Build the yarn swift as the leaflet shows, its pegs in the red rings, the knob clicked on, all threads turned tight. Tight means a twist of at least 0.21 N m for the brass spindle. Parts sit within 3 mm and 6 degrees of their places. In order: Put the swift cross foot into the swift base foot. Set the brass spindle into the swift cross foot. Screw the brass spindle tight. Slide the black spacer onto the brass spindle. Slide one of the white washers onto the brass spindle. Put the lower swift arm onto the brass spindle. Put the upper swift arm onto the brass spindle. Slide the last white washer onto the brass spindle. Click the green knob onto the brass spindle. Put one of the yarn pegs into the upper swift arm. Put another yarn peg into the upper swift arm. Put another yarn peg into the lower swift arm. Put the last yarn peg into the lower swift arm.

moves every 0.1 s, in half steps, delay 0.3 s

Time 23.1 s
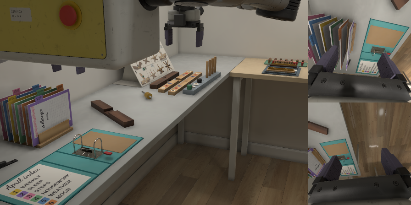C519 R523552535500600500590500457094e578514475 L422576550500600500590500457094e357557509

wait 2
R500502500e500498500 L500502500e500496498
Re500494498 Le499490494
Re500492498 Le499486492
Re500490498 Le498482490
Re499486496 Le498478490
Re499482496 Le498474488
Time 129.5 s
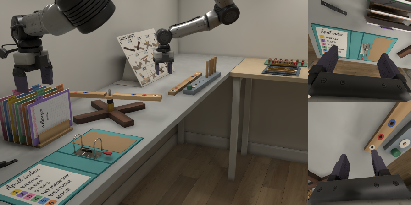C519 R511609674500600500598500522053e586535678 L407578505500600500544500590094e461514447

R566512589500538500500
R568512588500536498500
R568512587500536498500
R564514587502536500500e512478510
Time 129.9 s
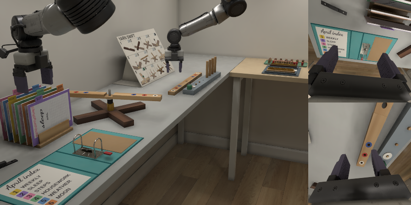C519 R526612693499600500600501496053e595526681 L407578505500600500544500590094e461514447

R561520582502534500500
R553526569500528500500
R538534549500520500500
R523536529500512500500
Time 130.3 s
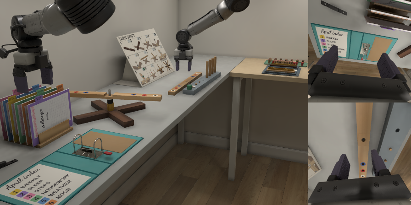C519 R539615711500600500595500469053e599521683 L407578505500600500544500590094e461514447

R508532513
R503520504
hold
R500502498
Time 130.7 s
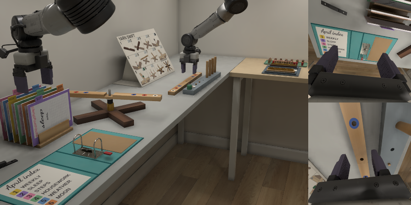C519 R547622721500600499590500457053e597523683 L407578505500600500544500590094e461514447

hold
hold
R500508500
R500520500
R500536500502502500500
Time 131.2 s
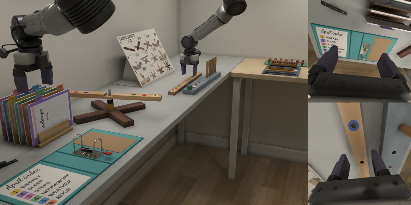C519 R547623721500600500590500457053e596525682 L407578505500600500544500590094e461514447

R498546500
R500542498
R500528500
hold
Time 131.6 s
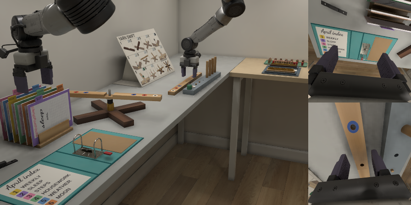C519 R547627721500600500590500457053e594528681 L407578505500600500544500590094e461514447

hold
R500500500
R500500500500500500460
R500500500500500500460
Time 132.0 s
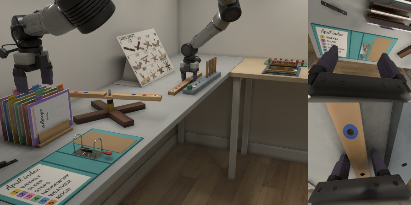C519 R547634721500600500590500457053e590532679 L407578505500600500544500590094e461514447

R500500500500500500460
hold
R500500500500500500460
R500500500500500500464
hold
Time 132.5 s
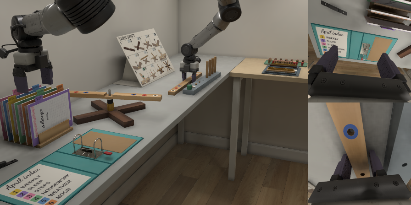C519 R547634721500600501590500457040e590532679 L407578505500600500544500590094e461514447

hold
R500494500
R500486500
R496470499
R491456491
R478450473498498500500
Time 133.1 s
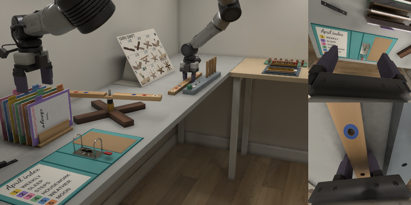C519 R547634721500600501590500457036e590532679 L407578505500600500544500590094e461514447

R460452450498496500500
R443458430500496500500
R435464419500496500500
R434470415498494500500
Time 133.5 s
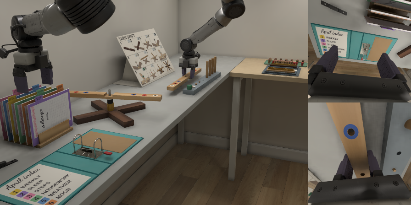C519 R545626718500600501590500457036e595527680 L407578506500600500544500590094e461514447

R432472415498494500500e488520488
R430472416498496500500e481526485
R430474416498496500500e477532481
R430474416498494500500e470536478
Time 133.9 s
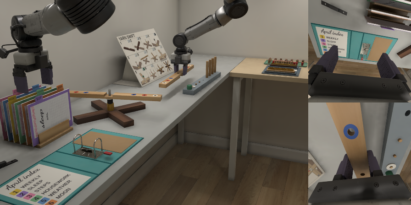C519 R532618702500600501592500460036e597528677 L407578505500600500544500590094e461514447

R430472416e466538475
R430472416498496500500e461540474
R432474415498494500500
R430472416
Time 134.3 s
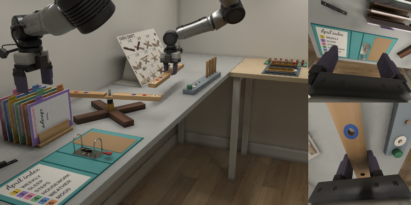C519 R517612685501600501593500463036e592535674 L407578505500600500544500590094e461514447

R430472416500496502500
R430472416500494502500
R432472415498494500500
R430472418498496500500e432536464
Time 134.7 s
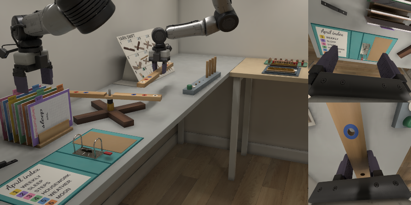C519 R503607667501600500594499467036e583544667 L407578505500600500544500590094e461514447

R430472416498496500500e427532463
R432472415498494500500e425530459
R432472415498494500500e424526453
R432474417498496500500e421522450
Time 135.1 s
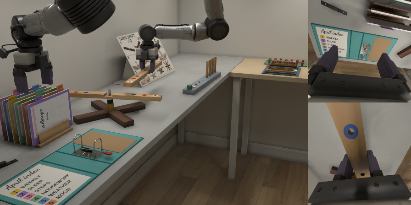C519 R488601649500600501595500470036e570552659 L407578505500600500544500590094e461514447

R432474417498496500500e421518448
R432476415498494500500e421512448
R432482417e421508448
R435496423498496502500e429502448
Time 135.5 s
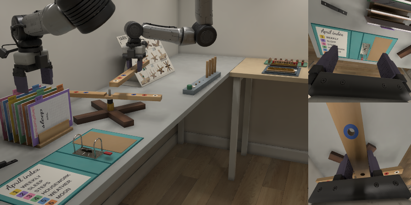C519 R474595632500600500596500473036e553558649 L407578505500600500544500590094e461514447

R442512428500496502500e438500451
R455530442500496500500e453498461
R470546462e472498474
R485548480
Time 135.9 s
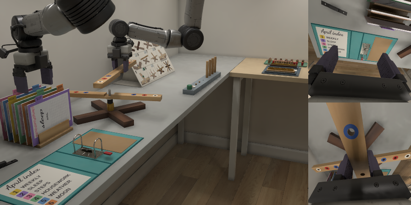C519 R460592615500600500597500476036e537560638 L406578505500600500544500590094e461514447

R495538493
R500522498
R500508502
hold
